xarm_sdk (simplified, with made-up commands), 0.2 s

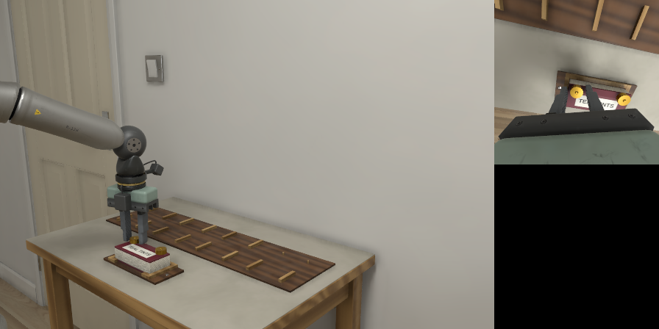R 493 200 53, 0 0 -100, 26 -97 0, 35. Base. Camera -134 -690 466, 74 64 -22, 65 -76 -1
arm.set_servo_cartesian([492.5, 199.5, 52.8, -180.0, 0.1, 15.1])
arm.set_gripper_position(269)
base.move(0.0, 0.0, 0.0)

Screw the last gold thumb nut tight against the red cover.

arm.set_servo_cartesian([492.4, 199.5, 53.7, -180.0, 0.1, 41.9])
base.move(0.0, 0.1, 0.0)
